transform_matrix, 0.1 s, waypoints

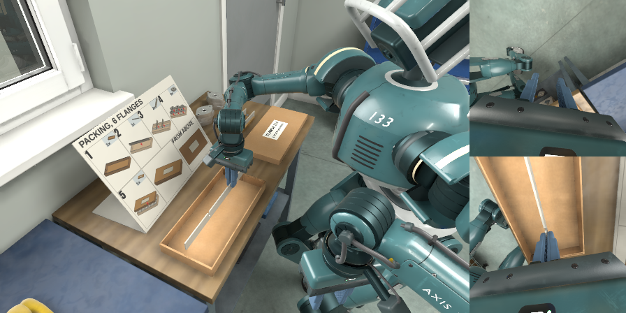R 391 -120 71, 0 1 -100, 77 -64 -1, 2. L 310 298 180, 0 0 -100, 100 0 0, 36. Base. Camera 515 496 679, -16 -76 -63, -98 21 0
right matrix: 0.636 0.771 -0.002 0.391 0.771 -0.636 0.009 -0.120 0.006 -0.008 -1.000 0.071; gripper: 0.002
left matrix: 0.003 1.000 -0.005 0.310 1.000 -0.003 -0.002 0.298 -0.002 -0.005 -1.000 0.180; gripper: 0.036
base: 0.000 0.000 0.000

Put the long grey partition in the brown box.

right matrix: 0.630 0.777 0.005 0.394 0.777 -0.630 0.003 -0.117 0.005 0.002 -1.000 0.071; gripper: 0.000
left matrix: -0.004 1.000 -0.006 0.311 1.000 0.004 -0.001 0.297 -0.001 -0.006 -1.000 0.181
base: -0.001 0.000 -0.001
